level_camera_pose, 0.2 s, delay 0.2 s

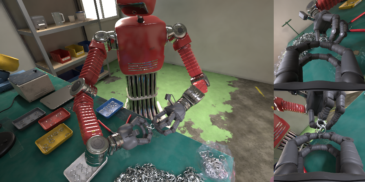R 15 479 388, 73 31 61, 38 56 -74, 0, tips 18 -5 131, 18 8 131, -18 5 130, -18 -5 130. L 51 458 356, -77 28 -58, -39 50 77, 0, tips 18 7 131, 18 -7 132, -18 -5 129, -18 5 129. Camera 1207, -4 58 81, 100 6 0
R504620347573531561538556426000t500500500i500500500m500500500r500500500 L513615339423528442461550577000t500500500i500500500m500500500r500500500

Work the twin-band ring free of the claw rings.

R504620347572531561538556426000t500517487i500473476m500472476r500528475 L513615339423528443461550577000t500481485i500528474m500525479r500475479
